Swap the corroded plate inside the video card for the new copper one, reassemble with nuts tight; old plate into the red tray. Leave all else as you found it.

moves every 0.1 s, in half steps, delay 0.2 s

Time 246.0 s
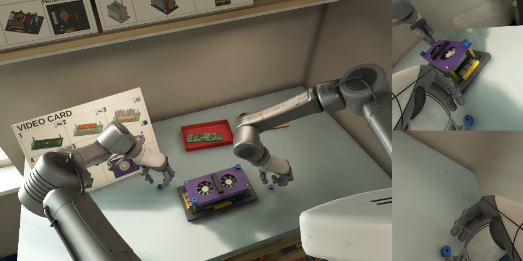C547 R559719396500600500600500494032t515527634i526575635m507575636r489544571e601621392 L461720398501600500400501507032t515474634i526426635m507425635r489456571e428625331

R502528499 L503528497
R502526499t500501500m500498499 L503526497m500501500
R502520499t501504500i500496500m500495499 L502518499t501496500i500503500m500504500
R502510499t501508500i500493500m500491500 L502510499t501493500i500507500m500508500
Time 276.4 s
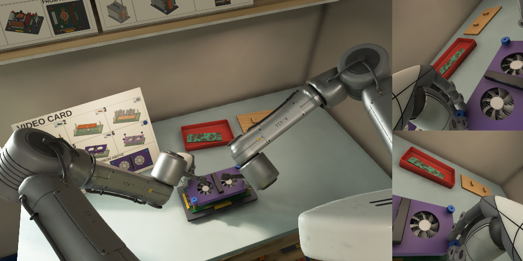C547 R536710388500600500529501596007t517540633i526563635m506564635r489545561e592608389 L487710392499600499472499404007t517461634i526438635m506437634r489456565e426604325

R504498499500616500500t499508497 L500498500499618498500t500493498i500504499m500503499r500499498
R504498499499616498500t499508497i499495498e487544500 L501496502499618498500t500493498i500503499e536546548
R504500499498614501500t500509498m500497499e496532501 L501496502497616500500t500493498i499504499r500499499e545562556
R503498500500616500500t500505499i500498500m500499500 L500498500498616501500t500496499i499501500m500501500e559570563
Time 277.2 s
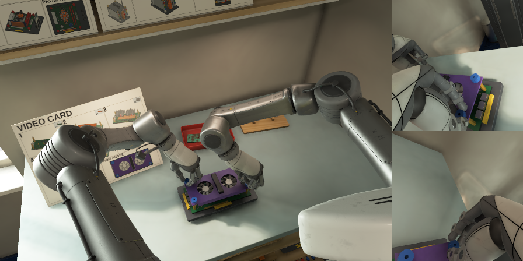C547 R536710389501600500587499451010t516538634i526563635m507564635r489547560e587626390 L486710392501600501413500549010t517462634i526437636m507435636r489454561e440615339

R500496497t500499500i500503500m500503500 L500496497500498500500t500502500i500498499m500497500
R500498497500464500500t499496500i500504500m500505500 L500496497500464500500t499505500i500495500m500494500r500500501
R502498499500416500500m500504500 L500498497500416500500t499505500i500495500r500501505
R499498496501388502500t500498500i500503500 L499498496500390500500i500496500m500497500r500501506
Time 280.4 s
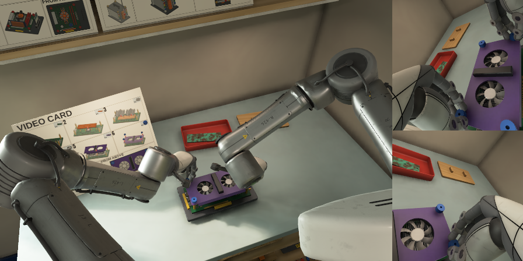C547 R536710388499600500559500581007t517540633i526564635m506563634r489545561e587610389 L487710392499600500441500419007t517460633i526438635m506437634r489455561e425603324

R503500500500618500500t500511496m500496498 L504496502499618498500t500486496i498507498m500505498e533564548
R503498500500616500500t500508497i499496498m500498499 L501498502498618501500t500491497i499505498m500503499e545576556
R506500501500616500500t500502500i500499500m500499500 L500498500497618503500t500497499i500501499m500500499
R507498499500602500500t500499500i501500500m500501500 L503498500496602501500t500501500i500500499m500500499
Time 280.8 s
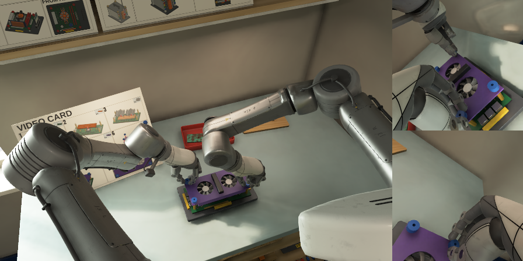C547 R536710388500600500600500504008t517540633i526564635m506563634r489546560e584621389 L487710392500600501400500496008t517462634i525438635m506437635r489453560e432608332

R504498499498556501500i500501500 L504498499497556500500e549538538
R502500499498518501500t500501499i500502500 L503498497498518501500t500501500i500499500m500499500
R500498497t500501499i500502500m500501500 Le507516505
R500498497501484502500t500498499i500504500m500504500 L500496497500486500500t500503499i500496500m500496500
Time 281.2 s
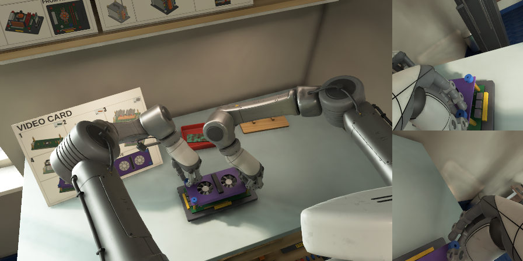C547 R536710389500600500579499439012t516536634i526564635m507565634r489546560e590629391 L486710393501600500420501561011t516463634i526436635m506436634r489453560e443616342

R503498497501438502500t499495500i500505500m500505500r500498504 L502496496500440500500t499506499i500495500m500494500r500502504
R502498496500400500500t499494501m500504501r500499506 L502498496500400500500t499506500i500495500r500503507
R498496494502384499500t499496501r500499507 L498496494500384500500m501498501r500503507
R498496494502382499500r500499506 L499494493502382499500t500501501r500501506
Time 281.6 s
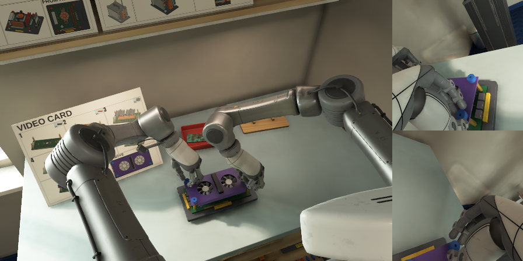C547 R537710389500600500590500456018t516534633i526569635m507568634r489546561e588627390 L487710393500600500411500545017t516466633i526433635m506432634r489454561e439616339

R500496497500382500500r500499505 L503496495502382499500r500500504
R503498497500382500500i499500500r500499503e503442495 L506496498502382499500r500500503
R504498499501382502500m500501500 L507496499503382500500
R504496499501382502500r500500501 L506496498503382500500e531450513
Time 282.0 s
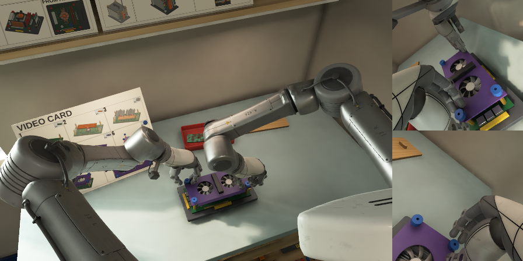C547 R536710388500600499591500541024t515530634i526571635m507570635r489544569e584617389 L486710392500600499409499459024t515469634i526430635m507429635r489456570e426608326

R505496496500384500500 L506496501503382500500e532478523
R505496496500384500500 L502498499503382503500e520524528
R503496497501382502500 L499500496501382504500e526544538
R503498497500382503500t500502500i500499500m500498500 L501502494498382504500t500498500i500501500m500503500
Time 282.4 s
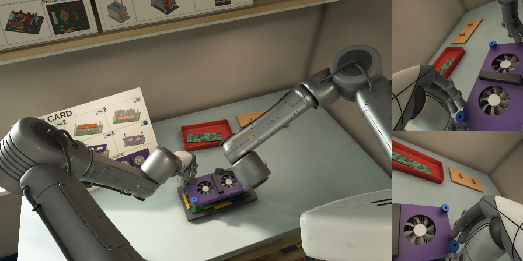C547 R537710388501600499525500597024t515530634i525571635m507571635r489544571e591605389 L488710392502600499475500403023t515469634i526430635m507429635r489456571e430598327

R504498499500382503500t501505500i500496500m500495500e580458487 L505502496498382504500t501496500i500504500m500505500e583516567
R507498499500396503500 L506502495499396506500m500505500
R504496499500442503500t501504500i500496500m500495500 L505500496499442506500t501497500i500504500m500504500
R500496497t500499500i500501500m500499500 L502498496500482503500t500497501i500503501m500501500
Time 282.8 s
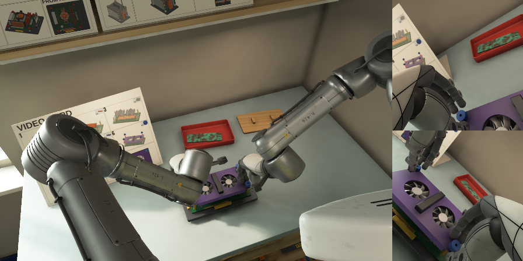C547 R537710388501600500439501580021t516532634i525569635m507569635r489544571e608596387 L487710392502600500560498420020t516467634i526431635m507432635r489456571e440605337

R497498497500498500500t500506498i500496499m500497498r500500499 Lt500497500i499501500m500503499
Rt501516494i499492497m500493496r500500497 Lt501489496i499504498m499508496r500500498
Rt502525490i498487495m499488494 Lt500501500i500499500m500503500r500500499
R500498497498516501500t501516494i498492497m500492496r500500497 L500498497498514501500t500499500i500502500m500502499r500500501
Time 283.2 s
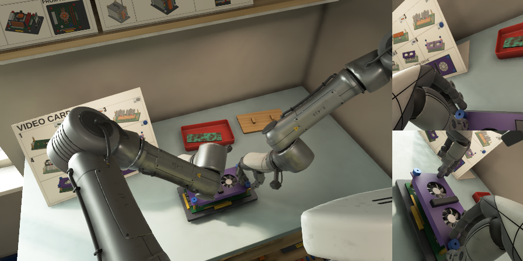C547 R537710388500600500421500561015t516536634i525567635m507565635r489544571e611593386 L487710392501600500579499439013t516464635i526435636m507433636r489456571e445606341

R497498497500560500500t500513496i499493498m500493497r500500497e480530511 L499498498500560500500t501490498i499506499m500506498r500500499e464492475
R497498497500600500500t500513495r500500497 L499498498502600499500t502481494i498510497m499510496r500500497
R497498497500614500500t501517494i499491498m500492497r500500497e426546516 L496498495502616499500t501483494i499507497m499509496e421496438
R496498498502618499500t501519492i498490496m499490495r500501497 L496498495502618499500t501485495i499505498r500500497
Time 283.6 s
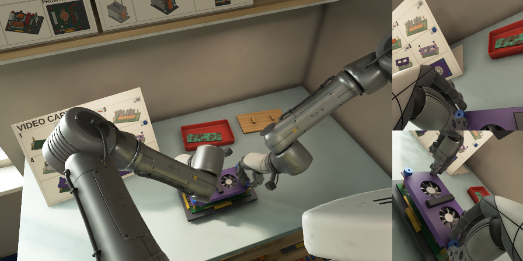C547 R537710388500600499435500576008t517540633i525565634m507563634r489544567e610596387 L488710392500600499565500424010t517462634i526437635m507435635r489456571e442605339

R497498500500618497500t501521491i498489496m499489495r500501497 L496498495500618497500t501488496i499503499m500507497r500500497e439500444
R499498498500618497500t501521491r500501497 L496498498500618497500t500491497i499502500m500506498r500500497
R500498500500618497500t502522491i498488496m500489495 L497498500500618497500t500492498i500501500m500505498r500499497
R500498500502618499500t501522491r500501498 L497498500500618497500t500494498i500501500m500504498r500499497
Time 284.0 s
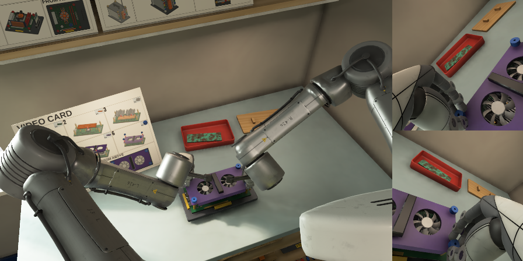C547 R536710388499600499518501598007t517540632i526564634m506563634r489545563e594606389 L487710392499600499483499402007t517460634i525438634m506435635r489456566e428603327

R503498500500618500500t501522491e466552499 L498498501499620498500t499496499i501500500m501503499
R504500502500616500500t501521492i497489496r500501499 L501498502499618498500t499497499i500499500r500499499e541526547
R504498502500616500500t501520492i497490496m499490495e493538501 L504496502499616498500t499497499m500502499r500499501e537556549
R504498502500618500500t501514495i498493498m500493497e504532502 L501498502498618501500t500498499m500501499r500500501e549570558
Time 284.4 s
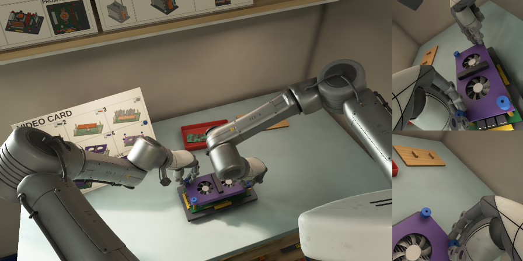C547 R536710388500600500588500547007t517540633i526564635m507563634r489546561e584617389 L486710392500600500412500453009t517461634i526438635m506435635r489455562e428603327

R506498501500616500500t500504499i500498500m500499500 L501498502498618501500t500498500m499500500r500501500e569570565
R506498501500602500500t500500499i501500500m500501500 L504498499497602500500t500501500i500501500m500499500
R506498501498558501500t500500499i501501500 L503498497496558501500m500498500
R504498499500518503500t500501499m500501499 Li500501500
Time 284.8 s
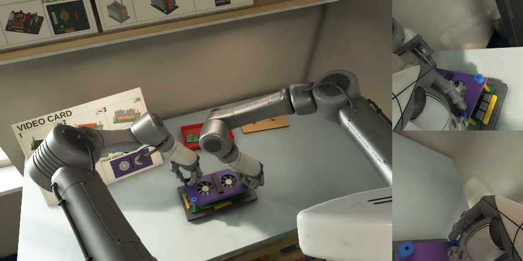C547 R536710388501600500596499471008t517539633i526564635m506563634r489546560e586625390 L486710393500600501404500529010t517462634i526435635m507435635r489455563e438614338

R500498497i500502500 Lt500501500i500499500m500498501
R500498497500484500500t500499500i500504500m500504500 L500496497501486502500t500503500i500496500m500496501
R500498497500440500500 L502496496501440502500t499506500i500494500m500495500r500500503
R499496496501400502500t500499499i500502500 L502498496500400500500t499505500m500497500r500501506
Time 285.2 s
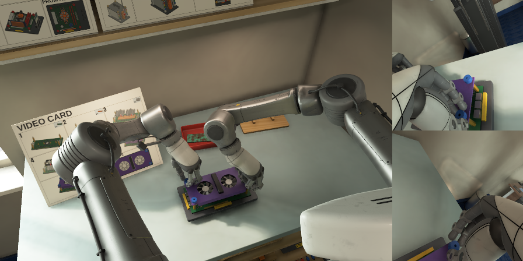C547 R536710389500600500579500438013t516536633i527565635m506565634r489546560e590628391 L486710392500600499421501561014t516464634i526436636m507433635r489456562e444617342

R498496494501384502500t500499499e464450491 L499496493502384499500r500501506
R499496496502382499500t500499500r500499501 L499496493502382499500r500500505
R502496496502382499500t500498501i500501500m501501500r500498505 L502496496502382499500r500500503
R503498497500382500500t499497502i499499501m501499501r500497511 L504496499502382499500t501497500i500503500m500503500r500500502
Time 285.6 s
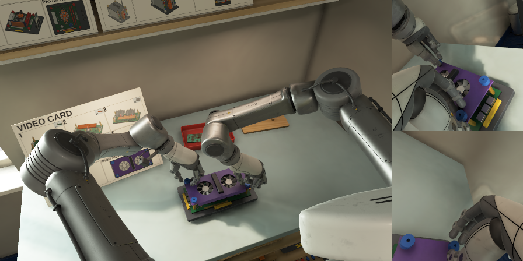C547 R536710388499600500600501497017t516535632i527568635m506568635r489546560e584620389 L487710392499600499400499503024t515470634i526430636m507429636r489457568e431612332

R506500498500382500500t500501502i499496501m500497501 L506496498503382500500t501495500i500506500m500506500
R505500496500396500500m500496500 L505498496503396500500t501495500m500506499r500500501
R503498497501442502500t501505500i500496500m500496500 L502498496503440500500t501495500i500504500m500505499
R502498499501482502500t500505499i500496499m500497499 Lt500495499i499503499m500503499r500500499
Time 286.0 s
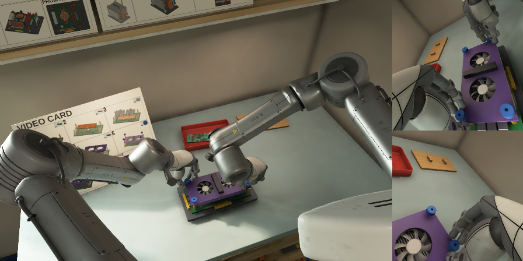C547 R536710388500600499564500577019t516532634i526568636m507568635r489543570e585609388 L487710392500600498436499423019t516467634i526432636m507432636r489457571e427601325

Rt501513496i499492497m500495498r500501498 Lt501488496i499506498m500508497r500500497
Rt500501500i500498499m500499500r500501500 Lt502482493i498509496m500511495
Rm500501501 Lt501489496i499506498m500508497r500500497
R500498497500502500500t500502499i499498499m499500500r500500501 L500498497501502502500t500490496r500500497
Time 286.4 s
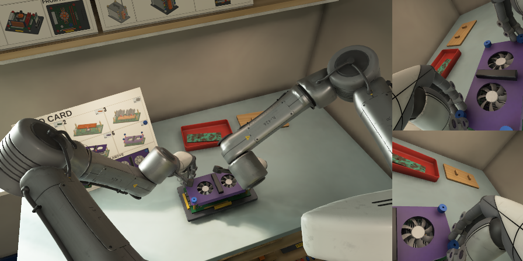C547 R536710388500600500542500591010t516537634i526564636m507563635r489543571e588606388 L487710392501600500458500409010t517462634i525437635m507434636r489457570e429599326

R502498499500536500500t501509497i499495498m500497498r500500498 L502498499500536500500t500489496m499508496r500500497
R500498500500584500500t501510497i499494498m500496498r500500497 L502498499500584500500t500489496r500500497
R497498500500610500500t501510497i499493498r500500497e471548503 L497498500500610500500t501485495i499506498m499510496r500499497
R498500501500616500500t501515495i498491498m500494498r500500497 L496498501500618500500t501481494i499507498m500511496r500499497
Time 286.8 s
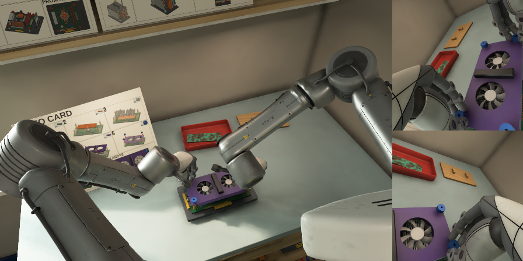C547 R537710388500600500552500585010t516537634i526564635m506563635r489544571e586608388 L487710392500600500448500415008t517461633i525438635m507435635r489457566e428600325

R504500502500618500500t501517494i498491497m499492496r500500497 L498498501500618500500t502478492i498509497m500513495r500499497
R506498501500618500500t501514495i498493497m499492496r500500497 L501498502499618498500t501480492m500512494
R506500501500618500500t501512496i498495498m499493497r500501497 L503498500497618500500t500485494i498507497m500510495r500499498
R506498501498616501500t501510497i499497499m500495498 L504498499498618501500t500491497i499506498m500506497
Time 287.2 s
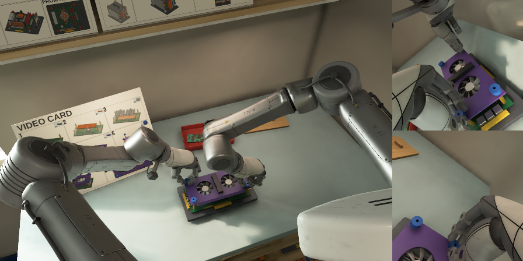C547 R536710388500600500599500516008t517539633i526562635m507563635r489544566e583618389 L486710392500600501401500484006t517460633i526438635m506436635r489455562e427611328

R506496501498582501500t500505499i500499500m500498500r500500499 L505496496498584501500t500496499i500503499m500503499r500499500
R503496497500534500500t500501500i501501500m500499499r500499502 L503494495497536503500t500499500i500502500m500499500r500501501
R501496494500508500500t500499500m500499499 L502494493t500499500i499501500r500501501
Ri500502500 Lt500499499m500497500e513500507
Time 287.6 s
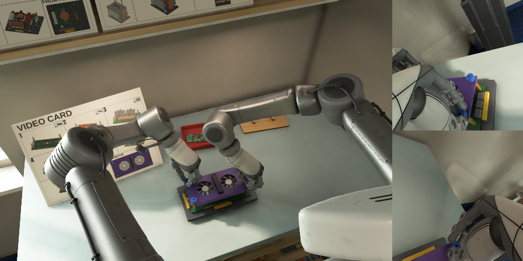C547 R536710389500600500581500442008t517538634i526560634m506565635r489545564e589628391 L486710393501600500419501558008t517461633i526436636m506438635r489454561e441618340

Rt500500499i500502500m500500499 Lt500499499i500500499m500498500
R502498499t500499499i500503500m500502499 Lt500499499i500499499m500498500
Rt499495499i500507500m500506500r500500501 Lt500503499i500493499m500494500r500500502
Rt498490500i500511501m500510501r500500503 Lt499509500i500490500m501491500r500501505
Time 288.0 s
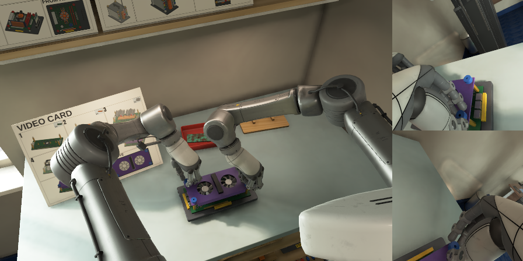C547 R536710389500600500579499439012t516536634i526563635m506565634r489544566e590628391 L486710392500600500421500561012t516464634i525436636m506435635r489455561e443618342

Rt499492501i499509501m500507501r500500504 Lt498512500r500501506
Rt499496501r500500504 Lt499507501r500501506
Lr500500505
R502486499m500501500 L500486497t500499500
